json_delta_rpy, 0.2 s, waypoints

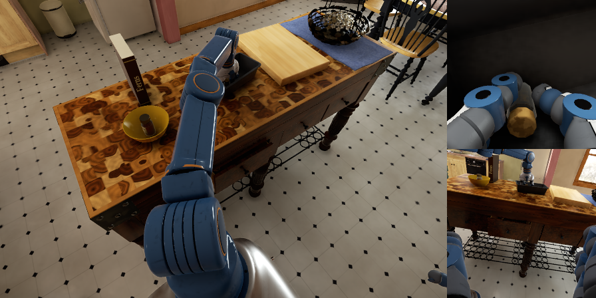R 452 -129 187, -3 99 -13, 99 5 10, 115, tips 0 -72 116, 15 70 117, -15 70 117. L 471 701 42, 13 17 -98, 99 2 13, 13, tips 0 22 116, 15 -8 120, -16 -20 118. Camera 21 60 668, 32 48 -82, 83 -56 0

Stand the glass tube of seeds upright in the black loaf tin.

{"right": {"position": {"x": 0.0, "y": 0.0, "z": -0.1}}, "left": {"position": {"x": -0.6, "y": -0.4, "z": -2.6}, "rotation": {"roll": 0.1, "pitch": 0.1, "yaw": -0.1}, "grip": 0.00, "thumb": {"thumb_x": 0.0, "thumb_y": -3.1, "thumb_z": -1.1}, "index": {"index_x": 0.0, "index_y": 0.9, "index_z": 0.0}, "middle": {"middle_x": 1.9, "middle_y": 5.9, "middle_z": -2.8}}}
